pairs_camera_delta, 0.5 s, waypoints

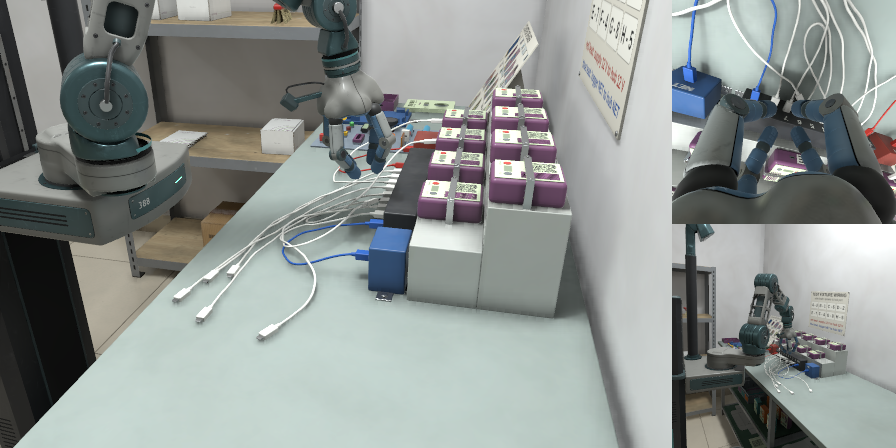R 46 -105 1009, 22 86 45, 57 -49 66, 34, tips 0 -26 158, 27 0 158, 0 27 158, -26 0 158. Base. Camera 1276, -1 -90 -44

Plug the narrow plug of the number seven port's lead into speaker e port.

position x=-50 y=+40 z=-34 rotation rx=+2.3 ry=-26.5 rz=-18.8 grip=+1 index index_x=+0 index_y=+0 index_z=+0 middle middle_x=+0 middle_y=+0 middle_z=+0 ring ring_x=+0 ring_y=+0 ring_z=+0
